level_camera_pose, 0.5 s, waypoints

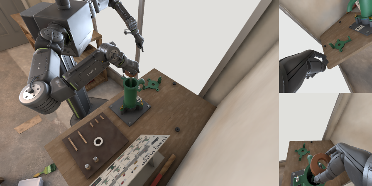R -6 483 548, -2 94 34, 100 0 6, 46, tips 12 -1 105, 12 78 107, 6 38 52, -8 36 47, -18 35 43. L 40 636 1020, 0 100 0, -84 0 55, 0, tips 28 -65 80, 24 -89 104, 5 -34 54, -8 -31 49, -19 -32 46. Base. Camera 839, 6 77 64, 100 -7 0
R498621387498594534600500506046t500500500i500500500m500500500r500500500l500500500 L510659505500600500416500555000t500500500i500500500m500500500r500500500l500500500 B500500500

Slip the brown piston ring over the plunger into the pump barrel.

R499636387498594534600500506031t500512501i500493501m500500501r500499501 Lt500499500i501497498l501500501 B500501500
